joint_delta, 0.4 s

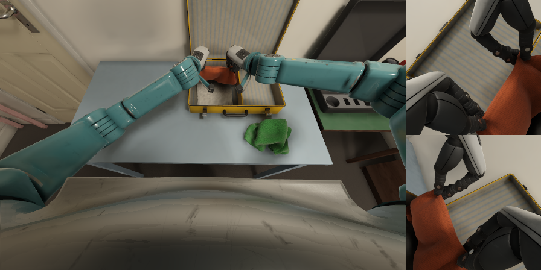R joints 83 39 -98 97 7 -37 65, 634 -113 150, 52 1 -85, 70 56 44, 0, tips 19 35 125, 22 52 126, 4 48 126. L joints 53 13 -60 90 -8 -59 47, 632 12 148, 52 1 -85, -81 31 -49, 0, tips 15 -40 125, 21 -52 126, 4 -50 125. Torso joints 302. Base. Head 1 66. Camera 130 1 554, 41 0 -91, 1 -100 0

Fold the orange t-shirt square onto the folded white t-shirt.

R497502499505502497500499t498516495i498488495m501494497 L495502499506501495500500t501484494i499512496m500504498 B500500500
